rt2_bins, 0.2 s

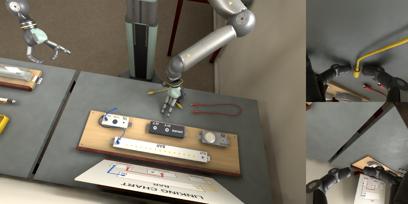R 476 -347 1064, 44 31 -84, -69 72 -10, 22, tips 0 -21 129, 23 103 129, 0 19 131, -23 103 129. L 484 323 862, 30 29 -91, -79 60 -7, 18, tips 0 18 127, 23 -101 131, 0 -18 131, -23 -102 129. Base. Camera 937 195 1722, -46 -2 -89, -16 99 6

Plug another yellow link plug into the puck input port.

0 128 128 128 128 128 128 209 128 128 128 128 128 128 128 128 128 128 128 128 128 128 128 128 128 128 225 128 126 129 128 127 127 128 131 128 128 128 128 128 128 128
